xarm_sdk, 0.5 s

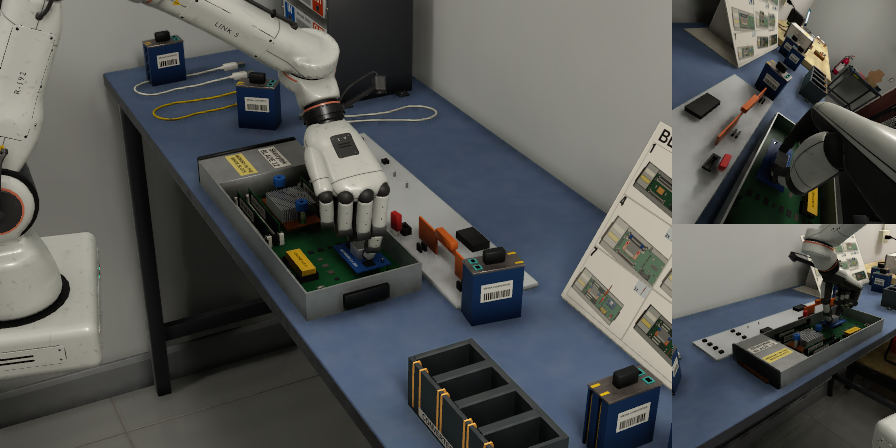R 595 -38 924, 1 -1 -100, 22 -97 1, 12, tips 21 42 176, 22 87 178, 9 64 89, -15 61 79, -31 59 72. Base. Camera 286 -1494 1805, 16 86 -49, 98 -19 -2
arm.set_servo_cartesian([595.0, -38.4, 924.1, 179.4, -0.6, 12.9])
arm.set_gripper_position(76)
arm.move_thumb(20.9, 42.1, 176.0)
arm.move_index(21.9, 87.0, 177.8)
arm.move_middle(9.4, 64.3, 89.3)
arm.move_ring(-14.7, 60.9, 79.4)
arm.move_little(-31.1, 59.2, 72.5)
base.move(0.0, 0.0, 0.0)

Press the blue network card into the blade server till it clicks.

arm.set_servo_cartesian([594.6, -38.2, 925.5, 179.6, -0.2, 13.0])
arm.set_gripper_position(97)
arm.move_thumb(20.9, 39.5, 176.5)
arm.move_index(21.7, 89.9, 178.4)
arm.move_middle(9.4, 64.4, 89.3)
arm.move_ring(-15.0, 61.5, 78.9)
arm.move_little(-30.1, 58.4, 73.2)
